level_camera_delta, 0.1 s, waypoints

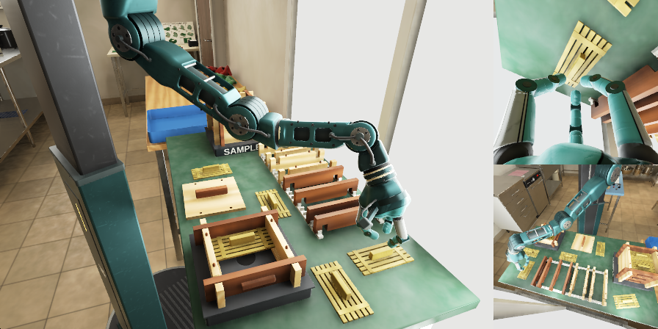R 306 491 512, 22 97 7, -30 0 95, 25, tips 0 -27 152, 15 9 153, -15 9 152. Base. Camera 562, -1 50 86, 100 2 0

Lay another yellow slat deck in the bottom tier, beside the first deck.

R500513500500500500501i500500499m500500499 B500500500
